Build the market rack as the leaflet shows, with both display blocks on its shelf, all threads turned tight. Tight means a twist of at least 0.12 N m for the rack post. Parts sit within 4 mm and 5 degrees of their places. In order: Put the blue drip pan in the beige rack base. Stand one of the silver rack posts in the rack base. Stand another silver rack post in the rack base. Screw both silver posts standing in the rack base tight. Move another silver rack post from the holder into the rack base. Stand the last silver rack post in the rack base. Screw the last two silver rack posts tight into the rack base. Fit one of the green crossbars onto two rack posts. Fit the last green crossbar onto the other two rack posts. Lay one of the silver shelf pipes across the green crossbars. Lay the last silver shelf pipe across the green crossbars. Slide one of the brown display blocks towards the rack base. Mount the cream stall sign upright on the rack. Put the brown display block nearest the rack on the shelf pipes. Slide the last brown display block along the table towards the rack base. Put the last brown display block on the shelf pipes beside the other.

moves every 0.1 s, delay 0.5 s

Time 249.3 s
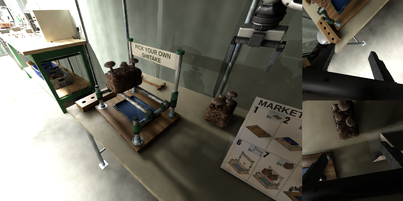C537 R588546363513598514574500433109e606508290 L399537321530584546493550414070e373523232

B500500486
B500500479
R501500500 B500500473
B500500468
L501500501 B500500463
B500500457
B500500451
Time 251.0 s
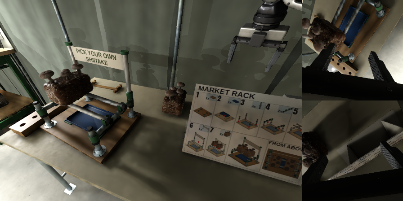C537 R588546363513598514574500433109e609509287 L399537321530584546493550414070e374523235

B500500415
B500500414
L500499500 B500500413
B500500413
B500500414
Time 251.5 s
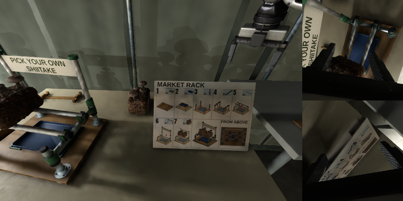C537 R589546363513598514574500433109e609509287 L399537321530584546493550414070e374523236

L500500500 B500500415
B500500415
B500500416
B500500419
B500500422
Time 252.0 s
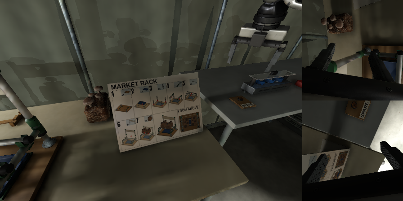C537 R589546363513598514574500433109e609509287 L399537321530584546493550414070e374523236

B500500424
B500500426
B500500430
B500500434
R499500500 L499500499 B500500439
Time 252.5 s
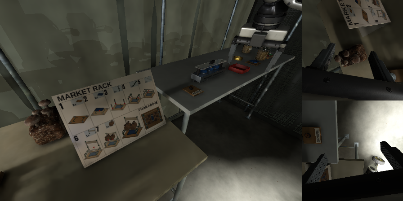C537 R589546363513598514574500433109e609509287 L399537321530584546493550414070e374523236

B500500443
B500500448
B500500452
B500500458
R499500500 B500500463
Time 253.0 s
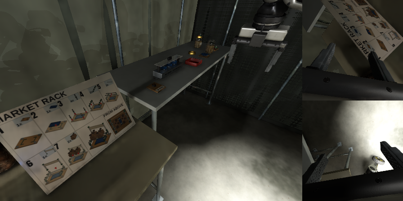C537 R589546363513598514574500433109e607509290 L399537321530584546493550414070e373523232

B500500469
L499500500 B500500474
B500500481
R499500501 L499500499 B500500487
B500500493
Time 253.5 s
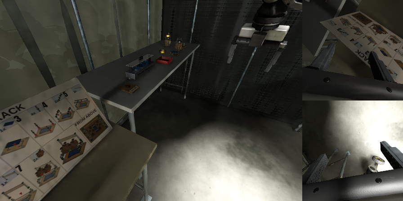C537 R588546363513598514574500433109e608509289 L399537321530584546493550414070e374523234

hold
hold
hold
hold
L488505496498492499510
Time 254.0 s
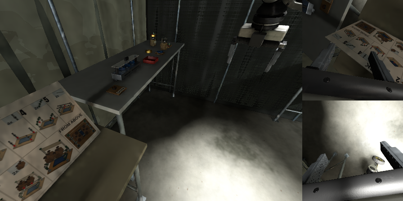C537 R588546364513598514574500433109e606508290 L399537321529584546493550414070e373523232

L475510490497482499500
L463515485496475498500
L458517483495471497500
L455519482494468496500
L453519482495467496500
L453519481496467495500
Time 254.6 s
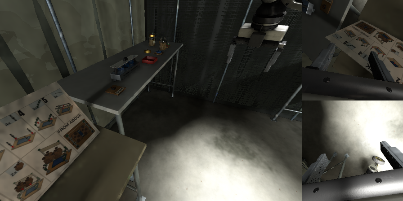C537 R588546364513598514574500433109e606508290 L395538320526584547500549413080e373524228

L454519481496467494500
L454519481497467494500
L454519480498467494500
L454519480498467494500
L455519480499468494500
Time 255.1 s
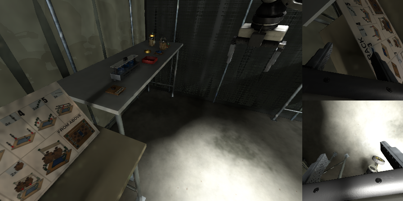C537 R588546364513598514574500433109e606508291 L372548311505587548550539423080e372529217

L456520481500468494500
L455520480501467494500
L456520481502467494500
L456520481503467494500
L456520480503468495500
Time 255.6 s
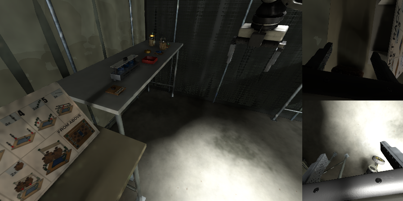C537 R588546364513598514574500433109e606508291 L348558300488590541590528466080e372532211

L457521480504468495500
L457522481505467496500
L458524482505467496500
L461526483505468497500
Re500500500 L464527484505469497500e499499516
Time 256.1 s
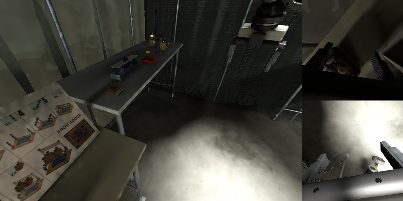C537 R588546364513598514574500433109e606508290 L324569289476591533595516525080e372533210

L471526487505473498500
L479521491505479500500
L490514495502488500500
L497505499
L500500501
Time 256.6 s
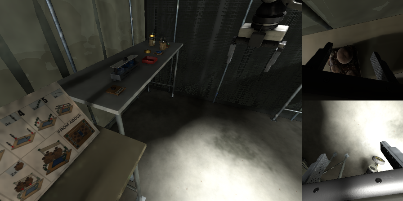C537 R588546364513598514574500433109e606508290 L302582279466591523565505576080e371534216

hold
L500501500
L500507500
L500514500
L500523501
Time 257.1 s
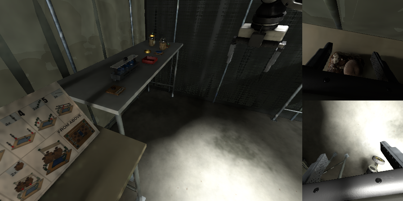C537 R588546364513598514574500433109e606509290 L294590276462591518543500590080e371535220

L500531500
L500534500
L500532500
L500525501
L500518500
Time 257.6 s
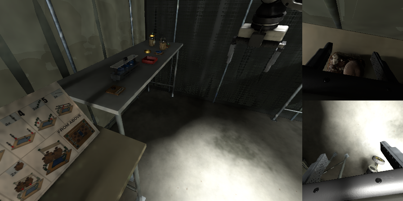C537 R588546364513598514574500433109e606509291 L294595276462591518543500590080e371536221

L500509500
hold
hold
hold
L503501499
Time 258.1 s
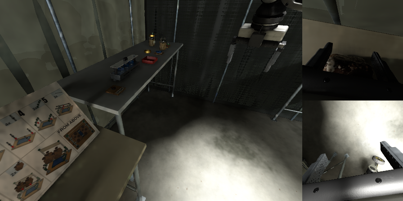C537 R588546364513598514574500433109e606509290 L294610276462591518543500590080e372541225

L507501497
L511501495
L514500494
L519500492500500499500
L525501490499500498500
L527501489499500497500
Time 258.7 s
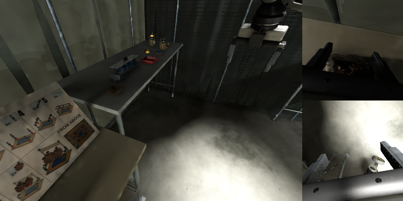C537 R588546364513598514574500433109e606509290 L295611275462591518543500590080e372540223

L527502489498500497500
L527503488498500496500
L528503488498500496500
L528502487497500496500
L528503487497500495500
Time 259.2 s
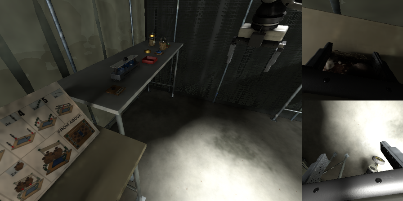C537 R588546364513598514574500433109e606509291 L304610272462590519543500590081e372537211

L528503488497500495500
L528503488498500495500
L529502487497500495500
L529503487497500495500e504500484
L528502488497500495500e504501485
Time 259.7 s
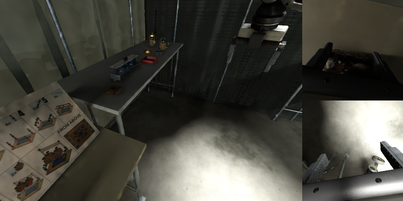C537 R588546364513598514574500433109e606509290 L316610267466592517543500590081e374535201

L528503488497500495500e504500486
L528502488498500495500e505499487
L529503488498500494500
L528502488498499494500
L528502488497499495500
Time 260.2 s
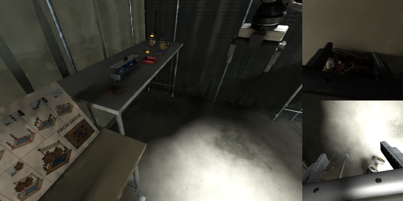C537 R588545364513598514574500433109e606508290 L329610262471595514544500590081e376534193

L528502488497500496500
L529502488497500495500
L529502487498500495500
L528502487498500495500
L528502488497500495500
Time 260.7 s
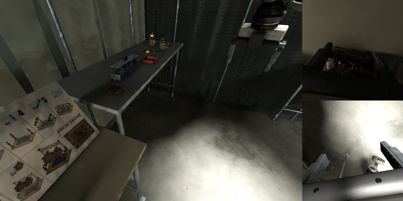C537 R588545364513598514574500433109e606508291 L342611257477597511543500590081e379533186

L528502488497500495500e505500491
L529502488497500495500e506502490
L529502488497500495500e505499492
L528502488497500495500e505496492
L528502488498500495500e506497491
